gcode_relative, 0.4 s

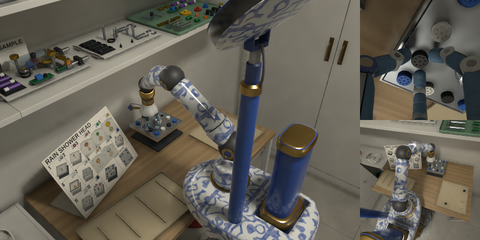R 588 -73 107, 0 0 -100, 6 -100 0, 27, tips 0 -21 147, 18 10 147, -19 11 146. Base. Camera -408 829 1118, 53 -61 -59, -76 -65 -2

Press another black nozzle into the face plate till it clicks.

G91 G1 X0.0 Y0.0 Z12.9 A0.0 B0.0 C0.0 S20.7
M100 (thumb) 0.0 5.8 0.1
M100 (index) -5.5 -3.2 0.0
M100 (middle) 5.4 -2.6 0.0
